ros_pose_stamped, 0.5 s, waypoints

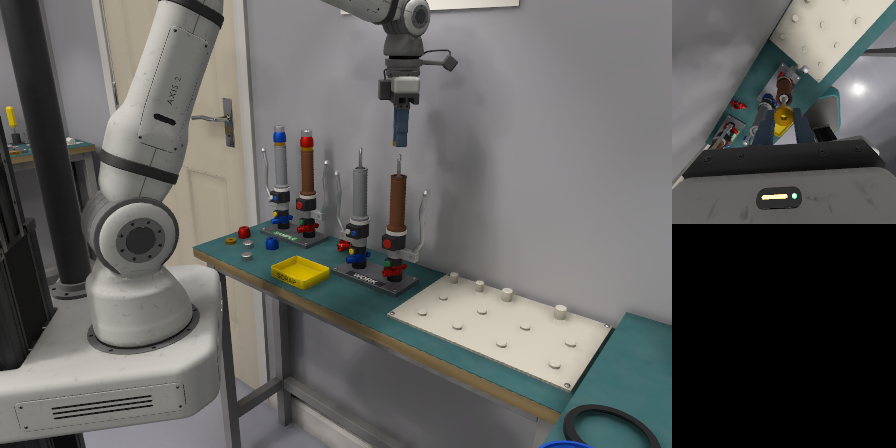R 539 213 314, -1 0 -100, -17 -99 0, 26. Camera 223 -719 499, 18 92 -35, 98 -20 0
pose: {position: {x: 0.5386, y: 0.2125, z: 0.3141}, orientation: {x: 0.996, y: -0.084, z: -0.004, w: 0.001}}
gripper: {position: 0.0259}

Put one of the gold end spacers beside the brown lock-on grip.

pose: {position: {x: 0.5399, y: 0.2124, z: 0.2933}, orientation: {x: 0.996, y: -0.084, z: -0.004, w: 0.000}}
gripper: {position: 0.0166}
